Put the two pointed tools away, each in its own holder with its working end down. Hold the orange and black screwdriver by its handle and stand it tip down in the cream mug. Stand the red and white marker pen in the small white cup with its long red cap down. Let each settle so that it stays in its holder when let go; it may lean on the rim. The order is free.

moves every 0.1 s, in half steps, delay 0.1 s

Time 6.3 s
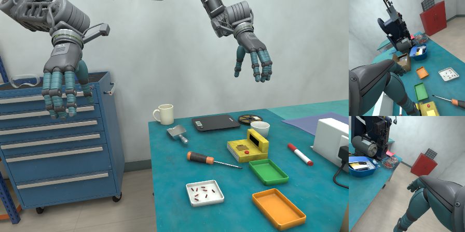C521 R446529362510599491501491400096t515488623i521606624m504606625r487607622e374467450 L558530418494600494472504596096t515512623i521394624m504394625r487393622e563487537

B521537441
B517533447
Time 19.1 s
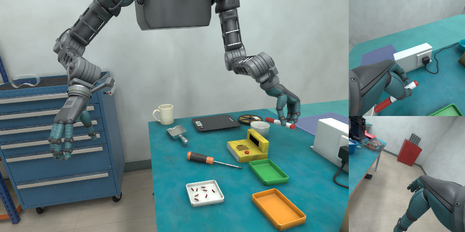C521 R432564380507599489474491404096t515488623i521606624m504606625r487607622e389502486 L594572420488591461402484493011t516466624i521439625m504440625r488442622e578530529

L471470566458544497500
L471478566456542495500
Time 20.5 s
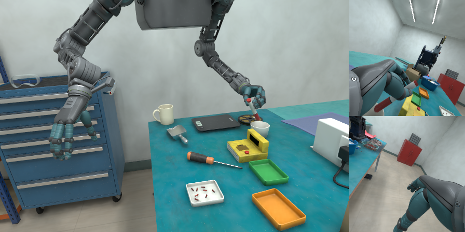C521 R432564380507599489474491404096t515488623i521606624m504606625r487607622e389502486 L576566457456538419425534557011t515466624i521439625m504440625r488442622e546516581

hold
L502510500499502496500e505506495
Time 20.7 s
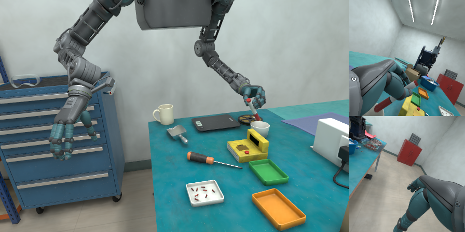C521 R432564380507599489474491404096t515488623i521606624m504606625r487607622e389502486 L576566457456538419425534557011t515466624i521439625m504440625r488442622e546516581

L506522503495504493500e510510491
L509534506495504493500e518512489
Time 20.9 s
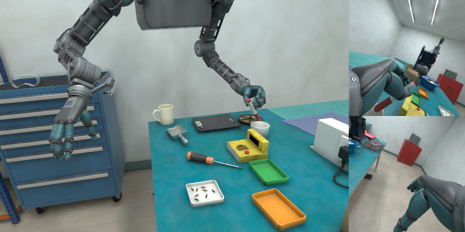C521 R432564380507599489474491404096t515488623i521606624m504606625r487607622e389502486 L576567457456538419426535557011t515466624i521439625m504440625r488442622e546517580

L509542508497504493500e522512488
L511548510499502494500e527514486
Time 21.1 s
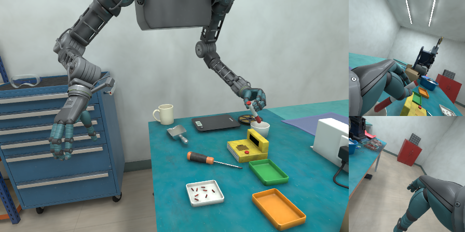C521 R432564380507599489474491404096t515488623i521606624m504606625r487607622e389502486 L577570457456538419428538557011t515466624i521439625m504440625r488442622e548518579

L515548509e529514487
L513542506e530512489
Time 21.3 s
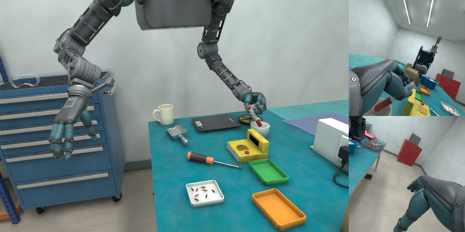C521 R432564380507599489474491404096t515488623i521606624m504606625r487607622e389502486 L578575458456538419429541558011t515466624i521439625m504440625r488442622e551519577

L511534506t497484494r500503498e528510492
L507524505e521506495
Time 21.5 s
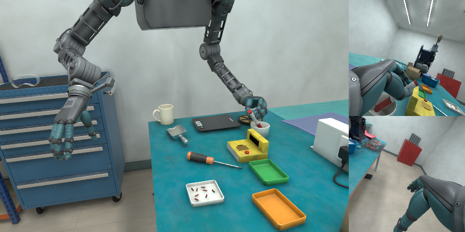C521 R432564380507599489474491404096t515488623i521606624m504606625r487607622e389502486 L580580459456538419429541558011t515466624i521439625m504440625r488442622e554521576

L504514503e517504497
L502506500e508500499
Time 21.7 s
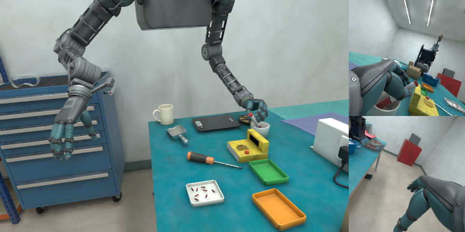C521 R432564380507599489474491404096t515488623i521606624m504606625r487607622e389502486 L581583460456538419429541558011t515466624i521440625m504440625r487442621e556521575

hold
hold
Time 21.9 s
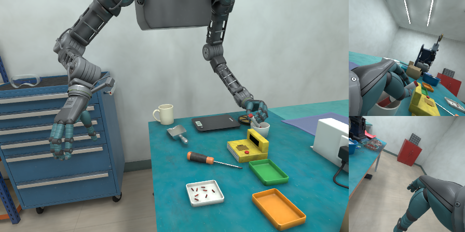C521 R432564380507599489474491404096t515488623i521606624m504606625r487607622e389502486 L581584460456538419429541558011t514466624i521440625m504440625r487442621e558522575

Lt499488496i500507498m501503499r500502499
Lt499496499i500502500m500501500r500501500
Lt500501500i500499500m500499500r500499500
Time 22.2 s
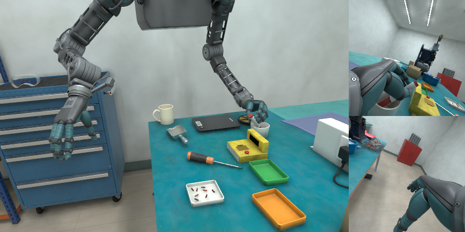C521 R432564380507599489474491404096t515488623i521606624m504606625r487607622e389502486 L581584460456538419429541558011t515466624i521440625m504440625r487441621e557522575

Lt500503500i500497500m500497500r500497500
Lt500504500i500495500m500495500r500496500
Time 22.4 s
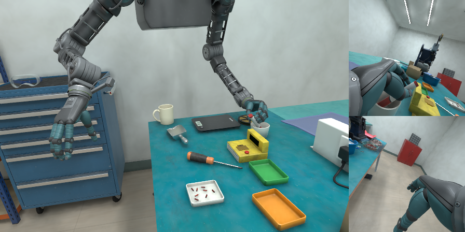C521 R432564380507599489474491404096t515488623i521606624m504606625r487607622e389502486 L581584460456538419429541558013t515467625i521439626m504439626r487441622e557522575

Lt500516500i500484500m500486500r500488500
Lt500514500i500487500m500487500r501489500
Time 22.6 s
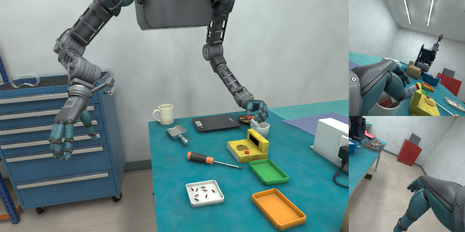C521 R432564380507599489474491404096t515488623i521606624m504606625r487607622e389502486 L581584460456538419429541558018t515469624i521436625m504437625r487438621e557522575

Li500492500r500489500
Lr500493500
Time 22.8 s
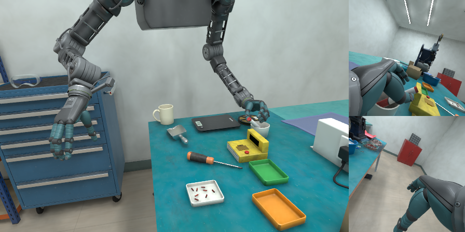C521 R432564380507599489474491404096t515488623i521606624m504606625r487607622e389502486 L581584460456538419429541558039t515480625i521425626m504427626r487430621e557522575

hold
hold
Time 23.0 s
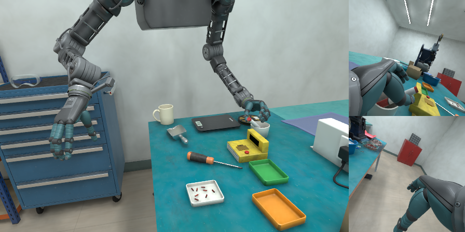C521 R432564380507599489474491404096t515488623i521606624m504606625r487607622e389502486 L581584460456538419429541558044t514483624i521424626m504424626r487425622e557521575

hold
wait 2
R508500503498488498500t500511501i500489501m500488500r500488500 L508494513e514494514
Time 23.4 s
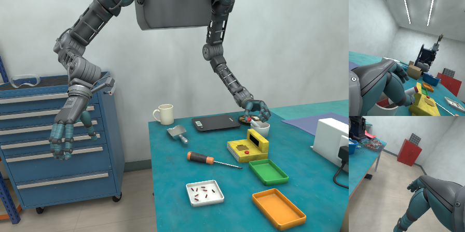C521 R432564380507599489474491404096t515488623i521606624m504606625r487607622e389502486 L581584460456538419429541558044t514483624i521424626m504424626r487423621e557521575

R515500509496476497500 L516484527e527486531
R524500516492462497500t500513501i500487500m500488500r500489500 L522474540e531476544
